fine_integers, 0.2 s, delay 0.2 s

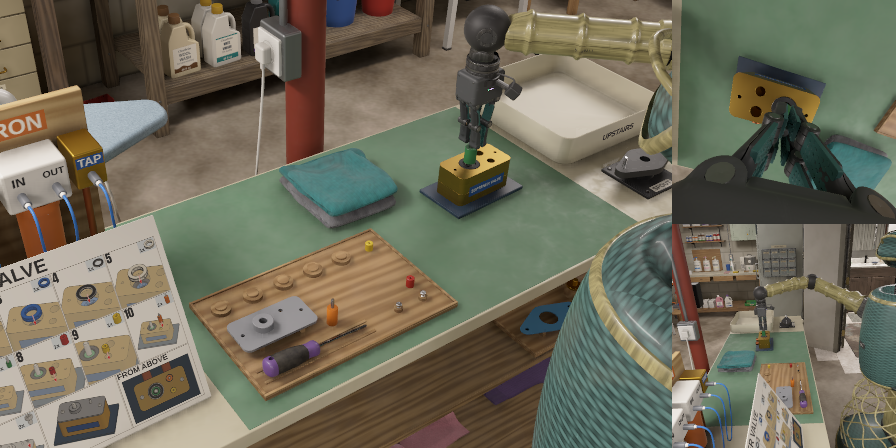R 728 -365 145, 0 0 -100, 3 100 0, 4. Base. Camera -243 816 1043, 61 -52 -60, -63 -77 3
72763,-36491,14464,-466,-31404,77,430,0,0,0

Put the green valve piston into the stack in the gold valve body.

72706,-36526,13628,-465,-31403,79,0,1,0,-1
